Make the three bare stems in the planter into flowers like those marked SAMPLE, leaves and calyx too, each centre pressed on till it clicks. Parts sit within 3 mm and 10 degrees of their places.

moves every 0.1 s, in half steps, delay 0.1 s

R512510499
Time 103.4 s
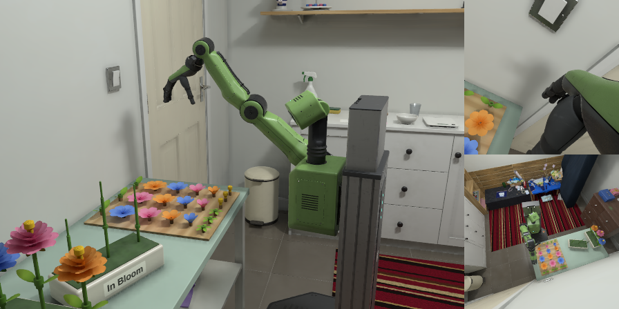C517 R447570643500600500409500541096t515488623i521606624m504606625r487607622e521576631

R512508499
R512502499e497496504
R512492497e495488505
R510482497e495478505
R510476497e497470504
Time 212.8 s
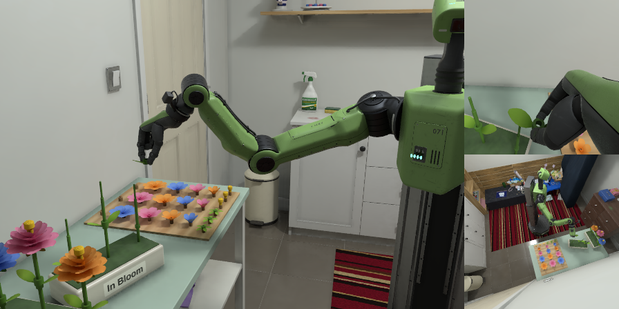C517 R443584505478593472421500562004t515532624i516559625m507544567r490542559e519591532

R500508502 B500500509
hold
hold
hold
R493504505
R485508508502498502500
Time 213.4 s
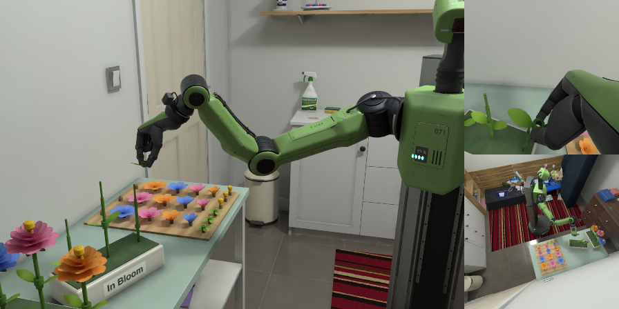C517 R443584502479593471421500561004t515532624i516559625m507544567r490542559e519591530

R473518509502498504500
R467532508500500504500
R467542506
R472550505500502502500
R484548504500504502500
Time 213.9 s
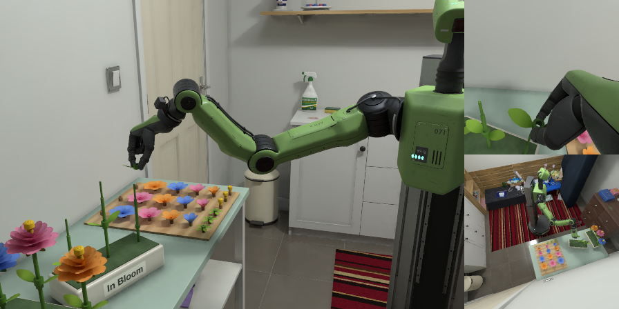C517 R435588505477593472420498560004t515532624i516559625m507544567r490542559e519591531

R496540502
R502526500
R502516498
hold
hold
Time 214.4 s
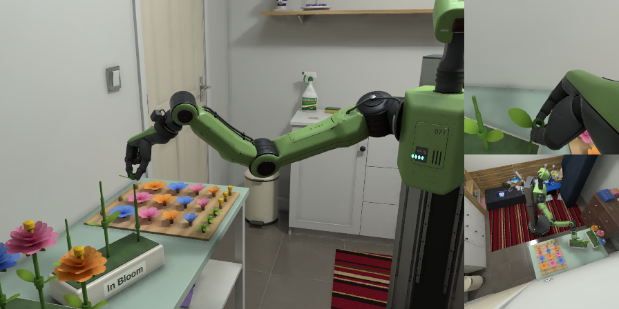C517 R434594505476593473421498562004t515532624i516559625m507544567r490542559e520593532

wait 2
R502510498
R501514496
R501516496
R501516496
R501514496
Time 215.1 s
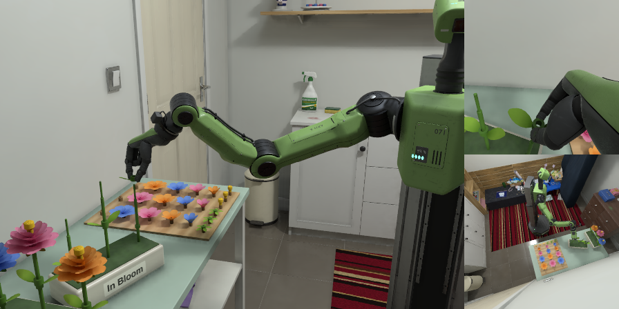C517 R434595504476593472421498562004t515532624i516559625m507544567r490542559e520594531

hold
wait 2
R498514500
R498518502
R498520502t501505499
R498518502500502500500
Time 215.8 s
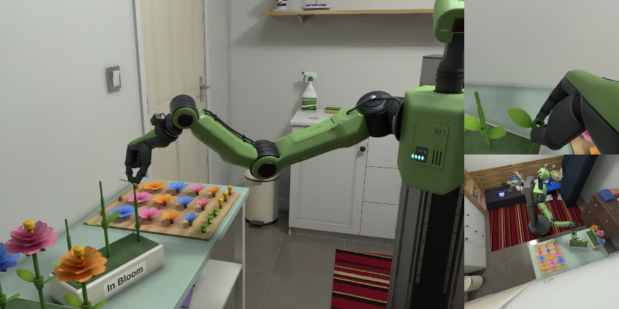C517 R434596504476593472421498562004t515532624i516559625m507544567r490542559e520594531

R498516500
R500516500
R500516500
R502516500
R502520500
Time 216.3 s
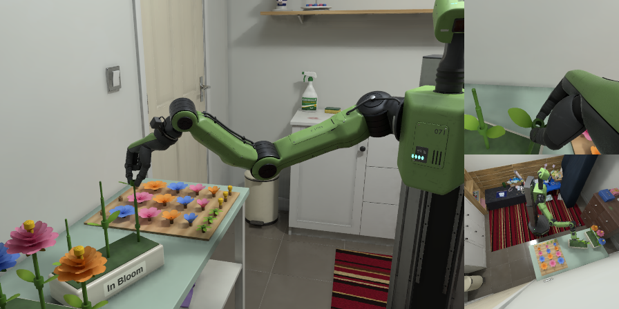C517 R434598504476593473422498562004t516532624i516558625m507544567r490542559e521595532

R502528500500502500500
R500534500
R500536498500502500500
R500536498
R500532500500502500500
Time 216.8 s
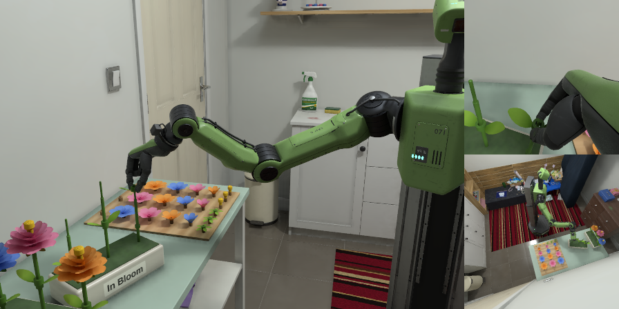C517 R434602504475593473423498563004t516532624i516558625m507544567r490542559e522598533

hold
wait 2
R500510498
hold
R500512498502498498500
hold
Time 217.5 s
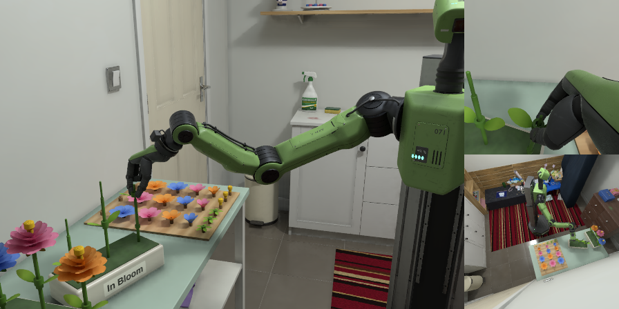C517 R434605504475593473423498564004t516532624i516558625m507544567r490542559e522599533

hold
R500512500
R500514500500500498500
R500520500
R502524500
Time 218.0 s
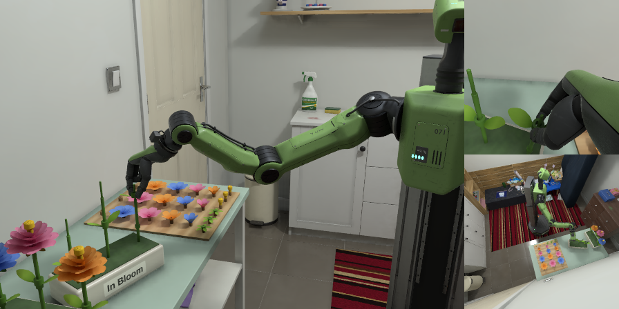C517 R434606504477594474423499563004t516532624i516558625m507544567r490542559e522599532

R502530500
R500538500500500500500
R500546500500502500500
R500556500
R500560500
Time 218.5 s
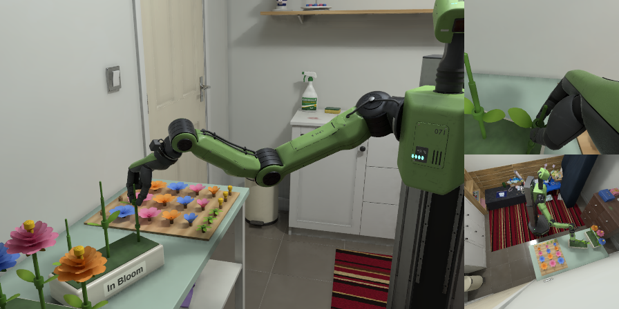C517 R434612504477594474423499564004t516532624i516558625m507544567r490542559e523601533

R500562500
R502560500
R502550500
R500538500t500505499i501496499
R500524500t500502500i500499500
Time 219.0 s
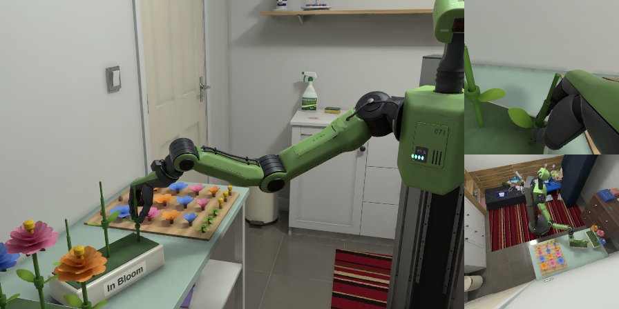C517 R434625504477594474423499564004t516532624i516558625m507544567r490542559e526607535

Rt500499500i500501500
Rt500497500i499502500
Rt500496500i499503500
Rt500496500i499504500
Ri500506500m500500502r500499503
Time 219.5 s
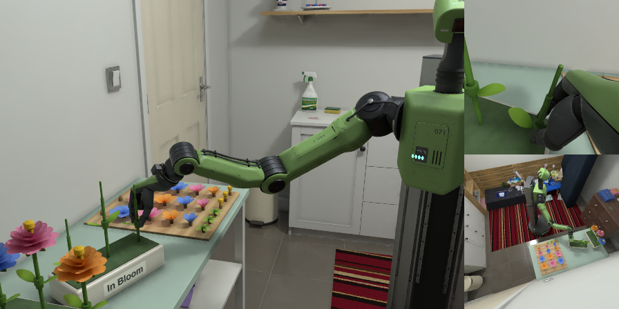C517 R434626504477594474423499564008t515529624i515561625m507544567r490542559e527607535

Ri500505500r500499505
Rm500500502r500499505
Rm500500502r500499504
R500508498m500500502
R500498498m500500502
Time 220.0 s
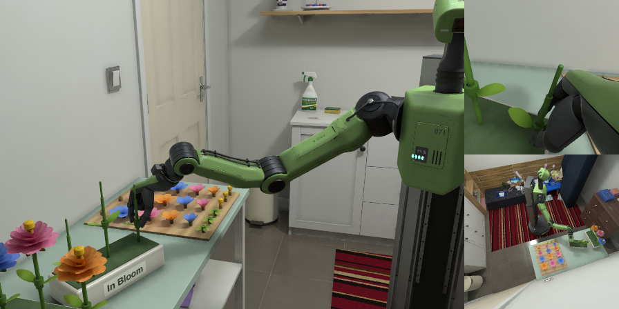C517 R434626504477594474423499564014t515526624i515567625m507544569r490541564e527607535

R500488500m500500502
R500478500m500500502
R500474500m499500502
R500460500m499500502
R500448500m500500502
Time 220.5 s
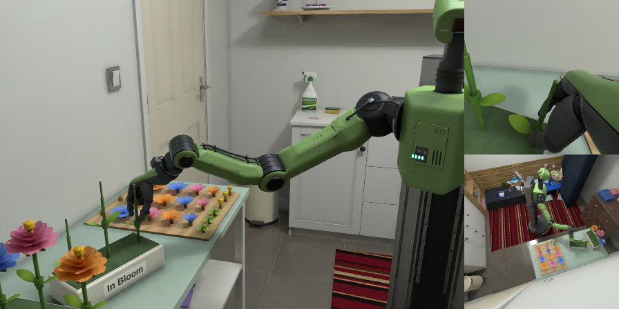C517 R434621504477594474423499564014t515526624i515567625m507544572r490540566e525605534

R502434500500498500500
R502428500500496500500m500500501
R500424500500494500500
R500426502500492500500
R500432502500492500500
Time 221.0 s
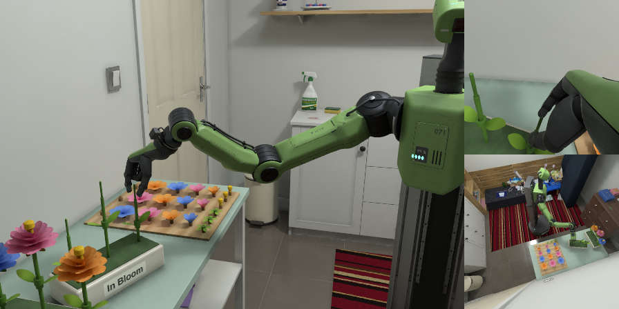C517 R434600504478594473421499562014t515526624i515567626m506543574r490540566e520594531

R500442500500492500500
R500460500500494500500
R500476500500496500500
R500492500
R500504498500498500500
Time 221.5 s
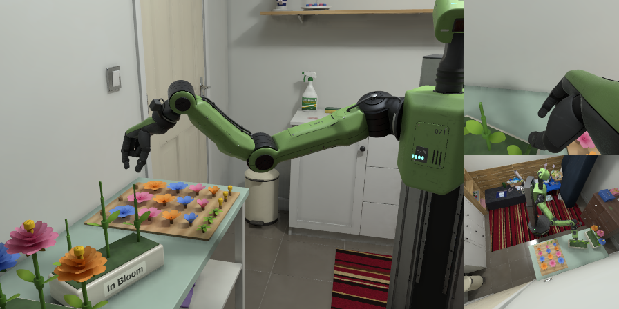C517 R434587504479594472418499558014t515526624i515567626m506543574r490540566e518588529

hold
hold
R500510500
hold
R504508501
R508508501500502500500
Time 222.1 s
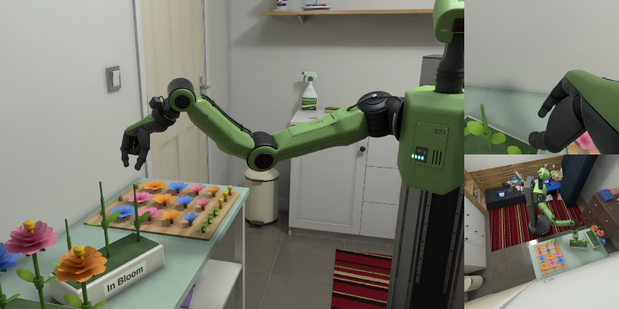C517 R434586504479594472418499557014t515526624i515567626m506543574r490540566e518587529

R512510502500504500500
R519510504500506500500
R523510505500506500500
R527510505500506500500
R525510503500506500500
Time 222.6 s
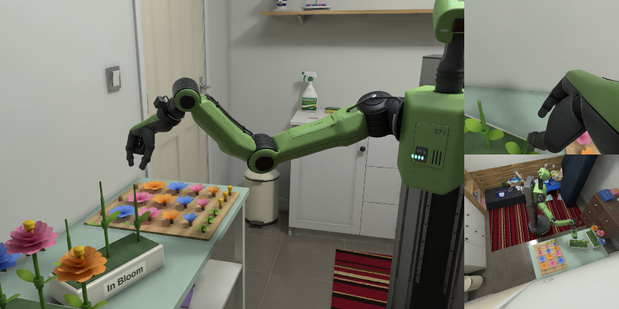C517 R437586505478594473420499560014t515526624i515567626m506543574r490540566e519590530

R518508502500504500500
R510510503
R504510501
hold
hold
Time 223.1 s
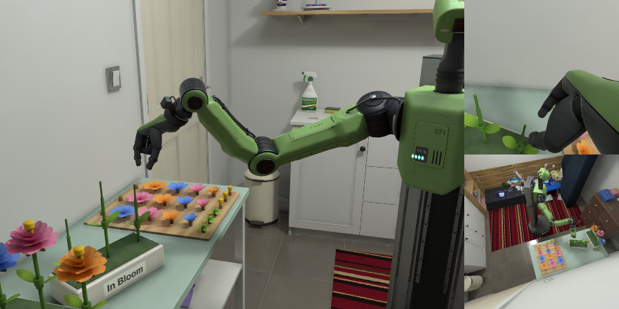C517 R441586506477594474422498562014t515526624i515567626m506543574r490540566e519592532

R500506500
R500500500e500490500
R500490500e500480500
R500478500e500468500
R502468500e500460500
R502460498e498452498
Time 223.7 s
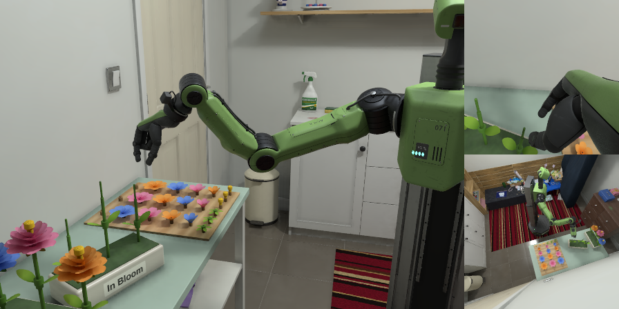C517 R441581506477594474422499562014t515526624i515567626m506543574r490540566e519586532

R500456498e498450498
R500460498e500450498
R500462500e500452500
R500460500e500452500
R500460500e500452500
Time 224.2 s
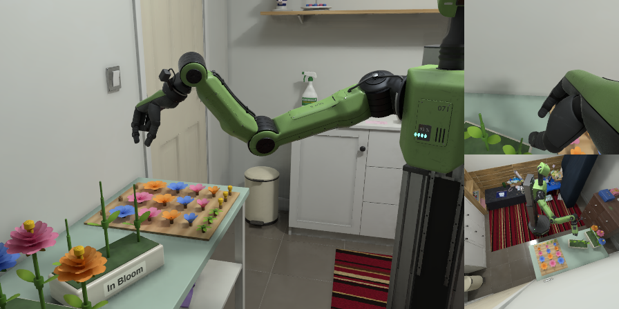C517 R441568505477594473421499562014t515526624i515567626m506543574r490540566e519573532

R500462500e500452500
R500464500e500454500
R500460498e500452500
R502460498e500452498
R502462498e500452500
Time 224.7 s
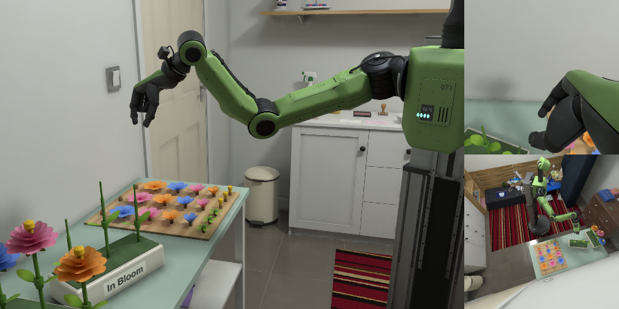C517 R441555505477594473421499562014t515526624i515567626m506543574r490540566e519560532

R500462500e500452500
R500460500e500452500
R500460500e500452500
R500462500e500452500
R500462498e500452500
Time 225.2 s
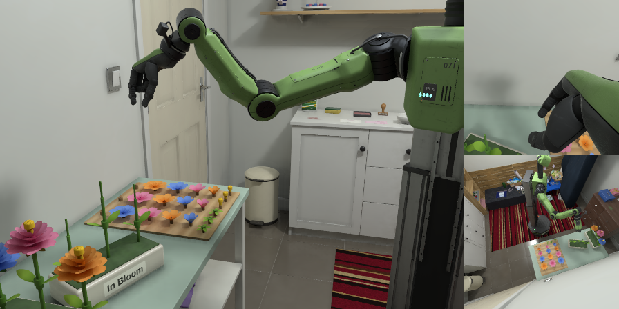C517 R441543506477594473421499562014t515526624i515567626m506543574r490540566e519548532

R500462498e500452500
R500466498e500456500
R500476500e502462502
R502488500e502476502
Re498488502
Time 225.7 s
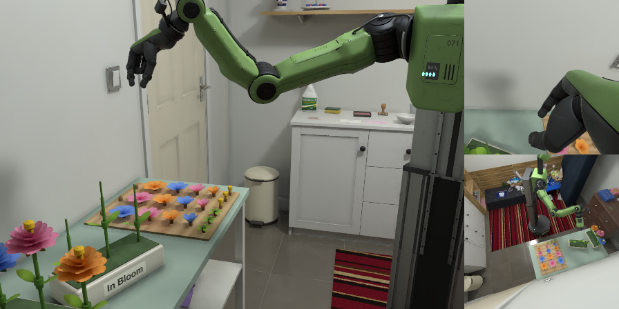C517 R441532505477594474422499562014t515526624i515567626m506543574r490540566e519538532

hold
hold
hold
R500508502
B500500494
B500500482
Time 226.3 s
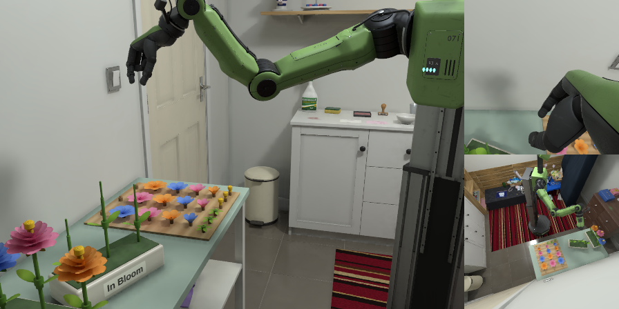C517 R441532506477594474422498562014t515526624i515567626m506543574r490540566e519538532

R500508502500502500500 B500500464
R501508506 B500500449
B500500437
R500508504 B500500429
B500500425
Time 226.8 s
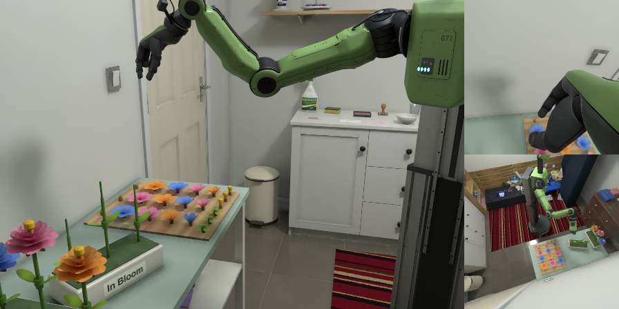C517 R441532533474594477431498572014t515526624i515567626m506543574r490540566e522538548

R500508500 B500500425
B500500429
B500500438
B500500450
R500510496 B500500465
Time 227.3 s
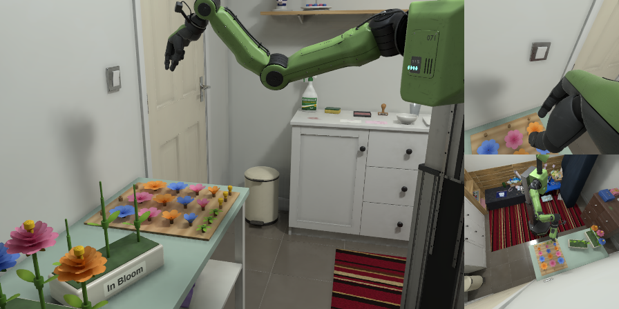C517 R451532584469594484452499587014t515526624i515567626m506543574r490540566e533537578

R499510494 B500500481
R499510494 B503500494
R499510494 B512500500
B524500501
B536500501
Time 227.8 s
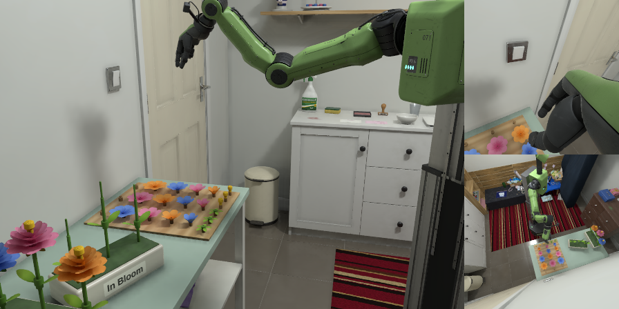C517 R454531595467594486457499590014t515526624i515567626m506543574r490540566e533538583

B546500501
B555500500
B562500500
B567500500
B569500500
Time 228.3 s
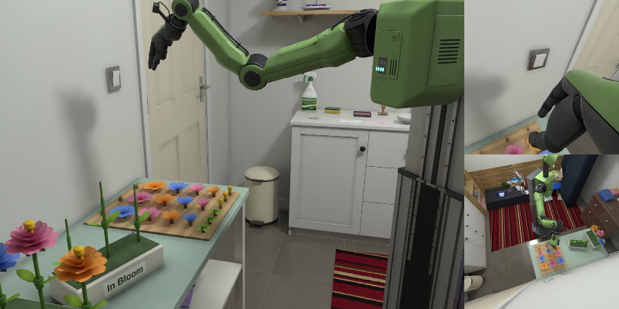C517 R427533586468594486457499590014t515526624i515567626m506543574r490540566e507538573

B569500499
R526482483502500502500 B568500500
B563500499
B556500499
B548500500
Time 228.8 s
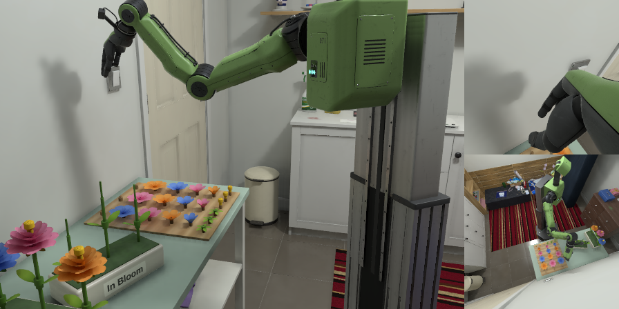C517 R396535576470594486458500591014t515526624i515567626m506543574r490540566e477540563

B538500501
B528500500
B516500500
B505500504
B499500518
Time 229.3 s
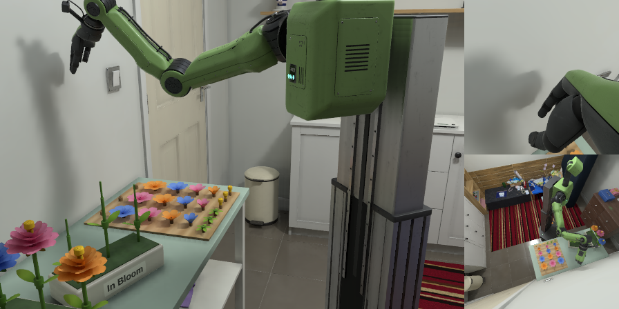C517 R379532566469594487458498591014t515526624i515567626m506543574r490540566e463537558

B499500534
R529502488 B500500541
B500500532
B500500515
R519504524
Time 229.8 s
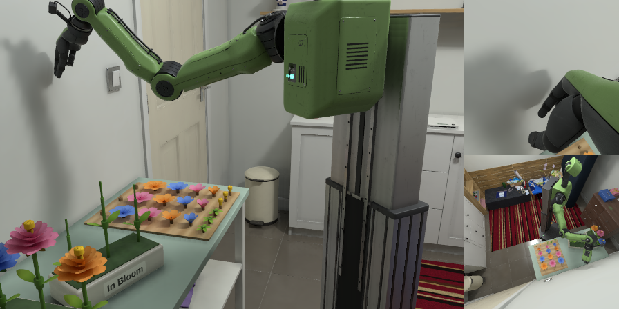C517 R374532547470594484449498586014t515526624i515567626m506543574r490540566e458538547

hold
hold
hold
hold
hold
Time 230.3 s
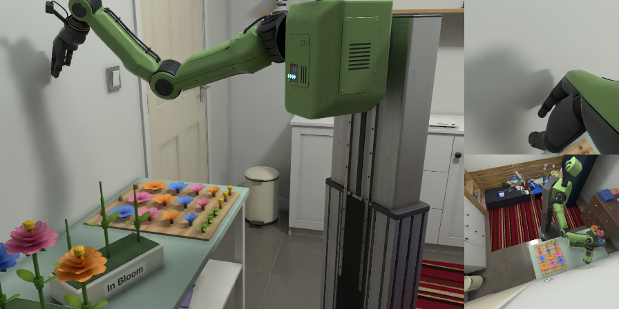C517 R373532548470594483449499586014t515526624i515567626m506543574r490540566e458537547

hold
hold
hold
hold
R522508513t499498501i499503501
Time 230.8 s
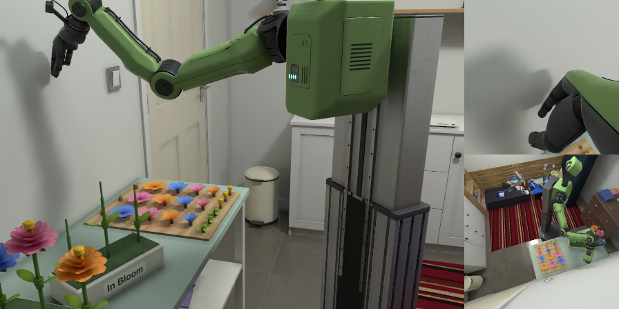C517 R373532548470594484449499586014t515526624i515567626m506543574r490540566e458537547

Rt500489502i499514502
Rt499475502i499527501
Rt500468498i500532497
Rt500473496i501524496
hold
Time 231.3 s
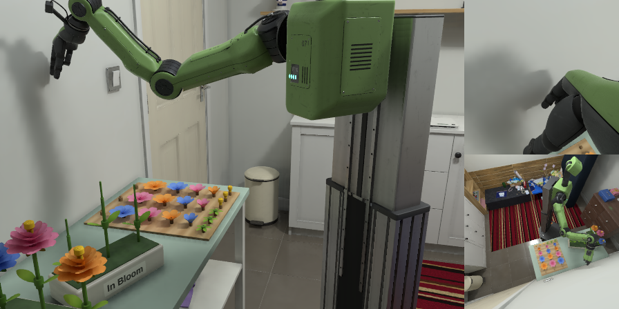C517 R373532547470594484449498586051t515503627i514593627m506543574r490540566e458537547

hold
hold
R522514517502496500500t500504501i500498501
R525516519506492499500t500515502i499490502
R531516522510490499500t501516499i500489501
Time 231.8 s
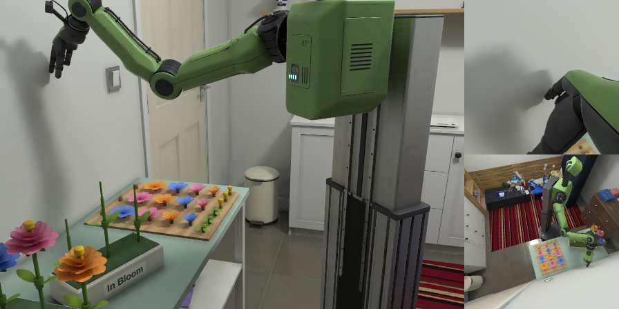C517 R373532547470594485448497585069t515490624i515604624m506543574r490540566e458538547

R538510528514488498500t500513497i500487500
R544510531520486498500t500509491i500489493
R548508532524482497500t500511484i500487485
R551508534526480495500t501509486i501489484
R552506532527480493500t500504491i500497492
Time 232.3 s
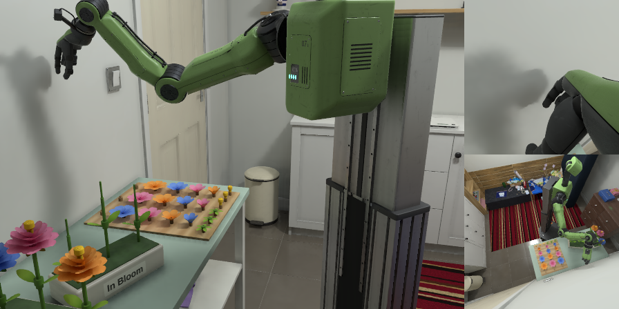C517 R378533550473596496439486578037t516511616i515583618m506543574r490540566e461541551

R552506532527480493500t500503497i501497496
R552506530528480495500t500502500i500498499m500500499
R550510528528480495500t500501499i500498498m500500501
R548514528527480493500t500502499m500500499
R539528525527480493500t500500499m500500501
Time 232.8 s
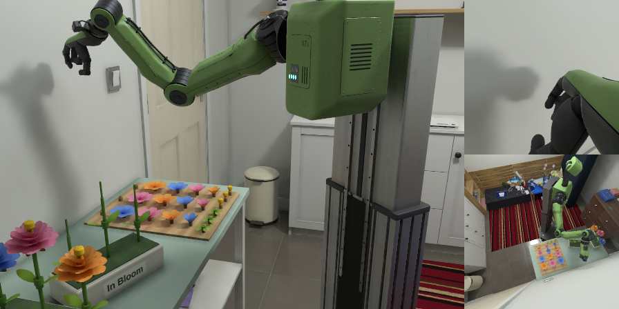C517 R387533553478596516426472561028t516517607i516577608m506543574r490540566e466545558

R529544525528478495500
R519568520526476495500t500499500
R512582519522476495500
R510592517518476498500
R512594515514476498500
